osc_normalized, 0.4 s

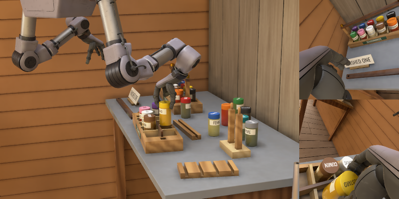R 299 -249 147, 0 1 -100, -15 99 1, 40, tips 14 18 124, 23 74 126, 5 73 126, -12 43 56, -28 40 51. L 385 300 266, 0 0 -100, -100 0 0, 96, tips 15 12 123, 26 -105 124, 5 -106 125, -16 -106 122, -40 -102 103. Base. Camera -903 -1430 588, 67 71 -24, 72 -69 -3

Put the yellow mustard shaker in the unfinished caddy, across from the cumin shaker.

[-0.003, 0.000, -0.248, 0.000, 0.000, 0.000, 0.47, 0.000, 0.000, 0.000, 0.000, 0.000, 0.000, 0.000, 0.000, 0.000, 0.000, 0.000, 0.000, 0.000, 0.000, 0.000, 0.000, 0.000, 0.000, 0.000, 0.000, 0.000, -1.00, 0.000, 0.000, 0.000, 0.000, 0.000, 0.000, 0.000, 0.000, 0.000, 0.000, 0.000, 0.000, 0.000, 0.000, 0.000, 0.000, 0.000, 0.000]
